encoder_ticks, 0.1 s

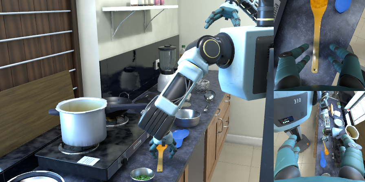R joints 84 32 -44 101 -49 99 -149, 336 -32 1409, -41 62 -67, 65 72 27, 112, tips 19 -66 131, 19 66 131, -19 66 131, -19 -66 131. L joints -21 47 -19 117 -152 58 -80, 352 250 870, 32 -15 -93, -41 -91 0, 52, tips 19 34 131, 19 -34 131, -19 -34 131, -19 34 131. Torso joints 867. Camera -782 806 1505, 90 -35 -26, -37 -93 -3
3005,2409,1546,3193,1490,3170,357,112,19,-66,131,19,66,131,-19,66,131,-19,-66,131,1810,2579,1828,3382,323,2702,1142,52,19,34,131,19,-34,131,-19,-34,131,-19,34,131,867

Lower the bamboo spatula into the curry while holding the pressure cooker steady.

3005,2409,1546,3193,1490,3170,357,112,19,-66,131,19,66,131,-19,66,131,-19,-66,131,1925,2559,1775,3347,372,2895,1136,52,19,34,131,19,-34,131,-19,-34,131,-19,34,131,867
